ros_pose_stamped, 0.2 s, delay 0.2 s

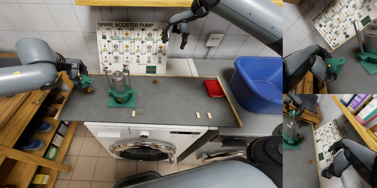R 583 -256 275, 0 -1 -100, 81 58 -1, 67, tips 16 5 124, 27 88 125, 6 89 125, -13 41 67. L 566 168 158, -1 0 -100, -98 20 1, 50, tips 17 -13 123, 26 -79 125, 6 -80 125, -13 -42 57. Base. Head -12 52. Camera 125 -16 545, 61 -13 -78, -21 -98 0
right_pose: {position: {x: 0.5834, y: -0.2558, z: 0.2754}, orientation: {x: 0.458, y: 0.889, z: -0.004, w: 0.000}}
right_gripper: {position: 0.0674}
right_thumb: {thumb_x: 0.0165, thumb_y: 0.0046, thumb_z: 0.1235}
right_index: {index_x: 0.0273, index_y: 0.0885, index_z: 0.1252}
right_middle: {middle_x: 0.0056, middle_y: 0.0885, middle_z: 0.1247}
right_ring: {ring_x: -0.0131, ring_y: 0.0405, ring_z: 0.0667}
left_pose: {position: {x: 0.5656, y: 0.1681, z: 0.1575}, orientation: {x: 0.632, y: -0.775, z: -0.005, w: 0.003}}
left_gripper: {position: 0.0496}
left_thumb: {thumb_x: 0.0171, thumb_y: -0.0133, thumb_z: 0.1235}
left_index: {index_x: 0.0265, index_y: -0.0790, index_z: 0.1247}
left_middle: {middle_x: 0.0056, middle_y: -0.0798, middle_z: 0.1246}
left_ring: {ring_x: -0.0134, ring_y: -0.0417, ring_z: 0.0574}
base: {forward: 0.0000, left: 0.0000, turn_left: 0.000}
head: {pan: -0.210, tilt: 0.900}

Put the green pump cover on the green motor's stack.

right_pose: {position: {x: 0.5826, y: -0.2558, z: 0.2761}, orientation: {x: 0.458, y: 0.889, z: -0.004, w: 0.000}}
right_gripper: {position: 0.0681}
right_thumb: {thumb_x: 0.0166, thumb_y: 0.0040, thumb_z: 0.1235}
right_index: {index_x: 0.0277, index_y: 0.0889, index_z: 0.1252}
right_middle: {middle_x: 0.0056, middle_y: 0.0887, middle_z: 0.1247}
right_ring: {ring_x: -0.0132, ring_y: 0.0403, ring_z: 0.0664}
left_pose: {position: {x: 0.5951, y: 0.1108, z: 0.2294}, orientation: {x: 0.667, y: -0.745, z: -0.005, w: -0.001}}
left_gripper: {position: 0.0347}
left_thumb: {thumb_x: 0.0189, thumb_y: -0.0350, thumb_z: 0.1197}
left_index: {index_x: 0.0255, index_y: -0.0676, index_z: 0.1226}
left_middle: {middle_x: 0.0056, middle_y: -0.0674, middle_z: 0.1215}
left_ring: {ring_x: -0.0134, ring_y: -0.0422, ring_z: 0.0569}
base: {forward: 0.0002, left: 0.0000, turn_left: 0.000}
